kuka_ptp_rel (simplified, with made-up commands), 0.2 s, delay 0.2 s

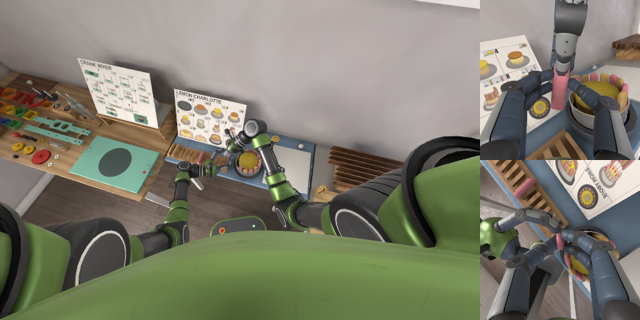R joints -14 4 104 47 -101 77, 489 -15 184, 26 22 -94, 55 -84 -5, 5, tips 0 -12 145, 12 11 146, -12 11 147. L joints 1 0 70 80 -92 -38, 492 0 154, 55 -83 7, -78 -54 -31, 20, tips 0 20 145, 12 -17 147, -12 -18 147. Torso joints 770. Base. Camera 93 -8 933, 41 -6 -91, -14 -99 0

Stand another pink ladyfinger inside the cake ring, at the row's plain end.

R: PTP_REL {A1 0.43, A2 0.00, A3 0.02, A4 -0.10, A5 0.36, A6 0.40}
R: GRIP(0.0)
L: PTP_REL {A1 2.04, A2 -3.34, A3 5.07, A4 -1.33, A5 1.38, A6 3.73}
L: GRIP(27.1)
L: SET_thumb({thumb_x 0.0, thumb_y 3.7, thumb_z 0.2})
L: SET_index({index_x 0.0, index_y -4.1, index_z 0.4})
L: SET_middle({middle_x 0.0, middle_y -3.7, middle_z 0.2})
